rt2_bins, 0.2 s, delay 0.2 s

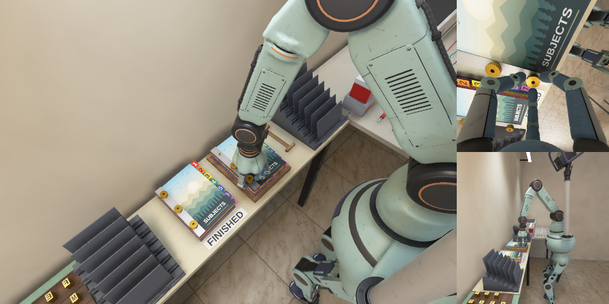R 343 142 75, 1 0 -100, -97 23 -1, 28, tips 0 -22 146, 19 11 147, -19 11 147. Base. Camera 59 434 803, 45 -35 -82, -68 -73 -6

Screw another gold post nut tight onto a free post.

0 127 128 128 128 128 136 206 128 128 128 128 128 128 128 128 128 128 128 128
